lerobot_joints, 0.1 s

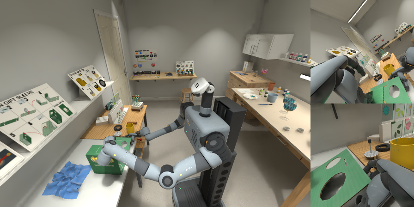R joints -4 30 -14 101 -11 -42 109, 608 -335 11, 62 38 -68, 53 -84 2, 29, tips 17 15 108, 27 77 109, 6 44 75, -13 40 67. L joints 61 13 -18 64 93 -69 -54, 665 -106 248, 2 -59 -81, -4 81 -59, 30, tips 17 -14 124, 26 -77 125, 6 -43 75, -13 -40 67. Torso joints 634. Base. Camera 445 624 924, -12 -87 -48, -98 17 -6
{"right_j1.pos": -4.0, "right_j2.pos": 30.4, "right_j3.pos": -14.0, "right_j4.pos": 101.0, "right_j5.pos": -11.0, "right_j6.pos": -42.3, "right_j7.pos": 108.5, "right_grip.pos": 30, "right_thumb_x.pos": 17.0, "right_thumb_y.pos": 15.4, "right_thumb_z.pos": 107.9, "right_index_x.pos": 26.8, "right_index_y.pos": 77.3, "right_index_z.pos": 109.2, "right_middle_x.pos": 5.6, "right_middle_y.pos": 43.6, "right_middle_z.pos": 74.9, "right_ring_x.pos": -13.1, "right_ring_y.pos": 40.0, "right_ring_z.pos": 66.7, "left_j1.pos": 61.1, "left_j2.pos": 12.9, "left_j3.pos": -18.3, "left_j4.pos": 63.6, "left_j5.pos": 93.0, "left_j6.pos": -69.4, "left_j7.pos": -53.8, "left_grip.pos": 31, "left_thumb_x.pos": 16.8, "left_thumb_y.pos": -13.7, "left_thumb_z.pos": 124.3, "left_index_x.pos": 26.3, "left_index_y.pos": -77.4, "left_index_z.pos": 125.0, "left_middle_x.pos": 5.6, "left_middle_y.pos": -43.4, "left_middle_z.pos": 75.0, "left_ring_x.pos": -13.1, "left_ring_y.pos": -40.2, "left_ring_z.pos": 66.7, "t1.pos": 634.3, "forward.pos": 0.0, "left.pos": 0.0, "turn_left.pos": 0.0}

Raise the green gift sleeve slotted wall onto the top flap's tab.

{"right_j1.pos": -3.9, "right_j2.pos": 30.6, "right_j3.pos": -13.8, "right_j4.pos": 102.2, "right_j5.pos": -11.7, "right_j6.pos": -42.6, "right_j7.pos": 108.1, "right_grip.pos": 46, "right_thumb_x.pos": 17.0, "right_thumb_y.pos": 1.4, "right_thumb_z.pos": 120.9, "right_index_x.pos": 27.8, "right_index_y.pos": 88.3, "right_index_z.pos": 122.2, "right_middle_x.pos": 5.6, "right_middle_y.pos": 43.7, "right_middle_z.pos": 74.5, "right_ring_x.pos": -13.1, "right_ring_y.pos": 40.0, "right_ring_z.pos": 66.8, "left_j1.pos": 61.1, "left_j2.pos": 12.8, "left_j3.pos": -18.3, "left_j4.pos": 63.5, "left_j5.pos": 93.1, "left_j6.pos": -69.4, "left_j7.pos": -53.9, "left_grip.pos": 33, "left_thumb_x.pos": 16.7, "left_thumb_y.pos": -12.5, "left_thumb_z.pos": 123.4, "left_index_x.pos": 26.3, "left_index_y.pos": -77.4, "left_index_z.pos": 125.0, "left_middle_x.pos": 5.6, "left_middle_y.pos": -43.4, "left_middle_z.pos": 75.0, "left_ring_x.pos": -13.1, "left_ring_y.pos": -40.2, "left_ring_z.pos": 66.7, "t1.pos": 634.3, "forward.pos": 0.0, "left.pos": 0.0, "turn_left.pos": 0.0}
